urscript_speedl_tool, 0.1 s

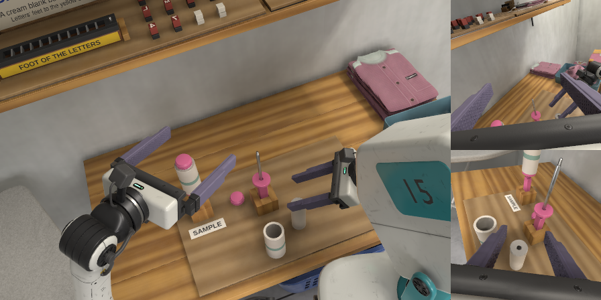R 37 947 614, -79 58 18, 22 0 97, 70. L -141 617 507, 49 29 82, 85 4 -53, 128. Camera 1095, -11 77 62, 99 14 0

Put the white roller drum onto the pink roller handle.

speedl(in_tool([-0.169, -0.033, -0.056, -0.15, 0.01, 0.12]), a=5) # right
rq_move(129) # right
speedl(in_tool([0.000, 0.000, 0.001, 0.00, 0.00, 0.00]), a=5) # left
rq_move(0) # left
